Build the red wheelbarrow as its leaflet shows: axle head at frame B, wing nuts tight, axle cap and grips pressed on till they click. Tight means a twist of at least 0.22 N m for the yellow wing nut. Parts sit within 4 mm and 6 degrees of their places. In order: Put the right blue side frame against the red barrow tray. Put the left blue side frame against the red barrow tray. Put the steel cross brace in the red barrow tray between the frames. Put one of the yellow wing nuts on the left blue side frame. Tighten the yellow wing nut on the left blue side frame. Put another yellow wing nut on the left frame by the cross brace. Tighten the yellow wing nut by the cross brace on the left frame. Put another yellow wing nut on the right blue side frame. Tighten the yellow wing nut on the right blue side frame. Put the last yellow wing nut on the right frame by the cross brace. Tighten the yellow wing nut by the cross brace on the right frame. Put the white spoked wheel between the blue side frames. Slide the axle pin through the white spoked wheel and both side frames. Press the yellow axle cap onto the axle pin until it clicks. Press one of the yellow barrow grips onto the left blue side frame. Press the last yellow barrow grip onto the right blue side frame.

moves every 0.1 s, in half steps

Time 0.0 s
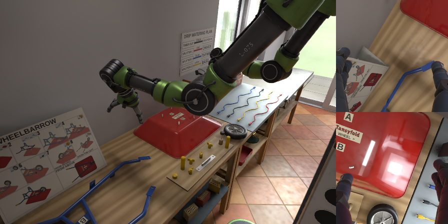C528 R547628548472595515528493596126t500425646i512574647m488574647e619571486 L452615459476587542593534483126t500575645i512426647m488426647e526562397

R502498499 L502498499
B501505499
R502498499 B504517497
B508533493
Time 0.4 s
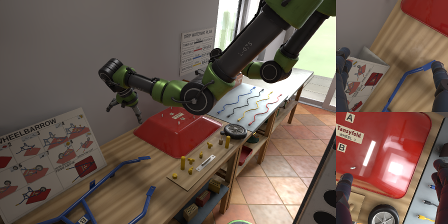C528 R545628546471595515528494596126t500425646i512574647m488574647e617571485 L450614458475588542592534483126t500575645i512426647m488426647e524562395

B511545491
B512549491
B511544492
B508533494
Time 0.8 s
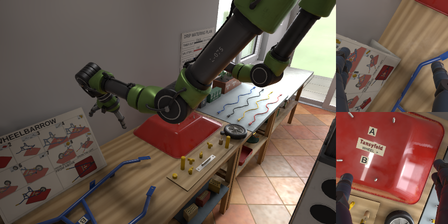C528 R531628534473595516530493595126t500425646i512574647m488574647e604571473 L433616448477587543592533481126t500575645i512426647m488426647e508562386

B504516496
hold
hold
hold
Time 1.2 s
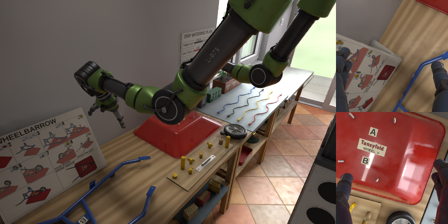C528 R533628535472595516531494595126t500425646i512574647m488574647e602571471 L435615450477588542592534480126t500575645i512426647m488426647e505562385

hold
hold
hold
hold
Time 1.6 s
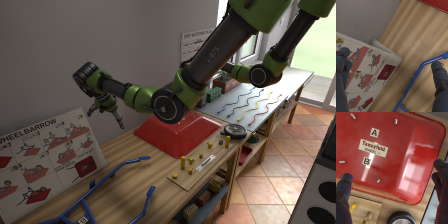C528 R531628534472595516531493595126t500425646i512574647m488574647e601571471 L433615448477588543592534480126t500575645i512426647m488426647e505562385

hold
hold
hold
hold
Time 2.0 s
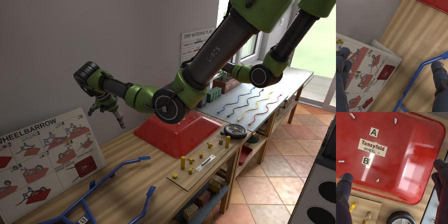C528 R532628535472595516531493595126t500425646i512574647m488574647e601571471 L434615449477588543592534480126t500575645i512426647m488426647e505562384

hold
hold
R504486513507502505500 L487502482501510506500t500492500i500508500m500508500
R511474532514504511500 L475504466502522514500t500488500i500512500m500512500
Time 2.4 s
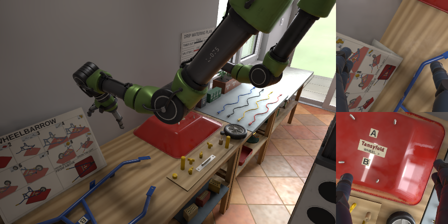C528 R531627535471594517532492595126t500425646i512574647m488574647e602571471 L433615448477587543591535478124t500571646i512430647m488430647e505562384

R524452559525508519500 L464508435503538525500t500488500i500511500m500511500
R535436578534512524500 L458512407503552530500t500489500i500511500m500511500
R549418589542514527500 L456514381499562529500t500489500i500511500m500511500
R558406594547516529500 L456512366495568527500t500489500i500511500m500511500
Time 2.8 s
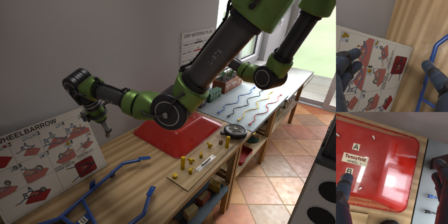C528 R537617548462585535539481590126t500425646i512574647m488574647e606572469 L426617435477583551576548456095t500557646i512445647m488445647e505563379

R565398593550516530500 L458508356490572520500t500489500i500511500m500511500
R570394591551516529500 L458504352485576514500t500489500i500511500m500511500
R573392587551516529500 L456498348479578508500t500489500i500511500m500511500
R574390585551516527500 L457492345474578501500t500489500i500511500m500511500
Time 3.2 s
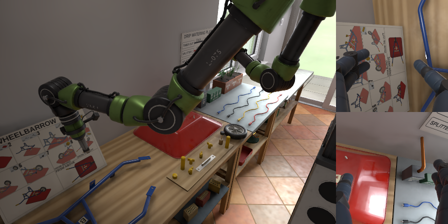C528 R547601563454566559550465579126t500425646i512574647m488574647e612574465 L419618412491585551548549427069t500543646i512457647m488457647e500562373

R575388582550516525500 L459486345470578497500t500489500i500512500m500512500
R574386580549516523500 L462480345467578491500t500488500i500512500m500512500
R574386580550516521500 L468476349463578487500t500499500i500501500m500501500
R573388578548516517500 L473470355461578483500t500490498i500508499m500508499
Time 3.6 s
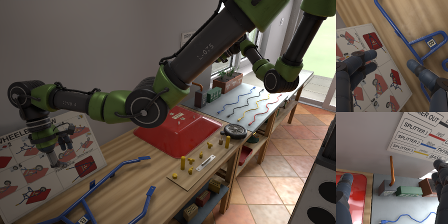C528 R558583576452542577561453564126t500425646i512574647m488574647e615575463 L413616388514593535514533407050t500534646i512467647m488467647e490555370

R573386578547516515500 L481468363459578480500t500496500i500504500m500504500
R575386577544516514500 L484466368458576478500t500490498i500508499m500508499
R573384574544516512500 L488464373458574473500t500479494i500517496m500517496
R573386569543516511500 L491460376458570472500t500495499i500504499m500504499
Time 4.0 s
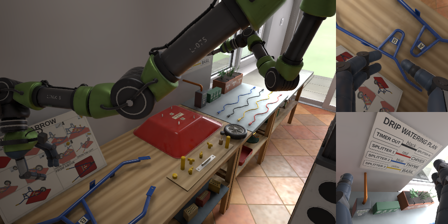C528 R569565588457519588569444546126t500425646i512574647m488574647e617574466 L411611366534594505478514403022t500518643i512479645m488479645e482549368

R568396558539514508500 L494458385461564470500t500505502i500498501m500498501
R561408544534512506500 L498460399466556470500
R550428530526510503500 L500466420473542475500i500495501m500495501
R539448517519508502500 L501472442480528481500
